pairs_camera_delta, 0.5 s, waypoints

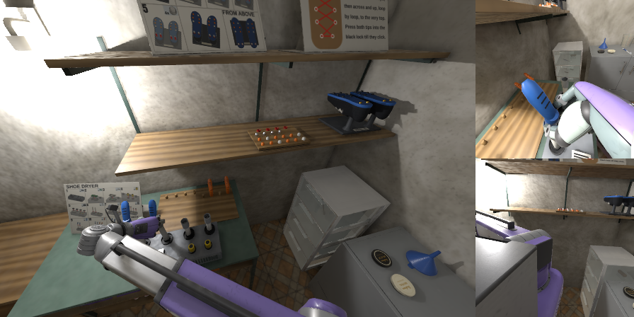R -360 263 690, -22 20 96, 97 -2 23, 19, tips 15 28 122, 24 62 123, 6 62 123, -8 29 64, -17 31 57. Base. Camera 922, 0 -80 -60

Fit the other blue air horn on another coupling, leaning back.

position x=-2 y=-6 z=+8 rotation rx=-12.0 ry=+5.8 rz=+1.8 grip=-15 thumb thumb_x=+2 thumb_y=+14 thumb_z=-4 index index_x=-1 index_y=-6 index_z=-1 middle middle_x=+0 middle_y=-5 middle_z=-2 ring ring_x=-1 ring_y=+0 ring_z=-2 little little_x=+1 little_y=-1 little_z=+2 | base forward=+0 left=+0 turn_left=+0.0
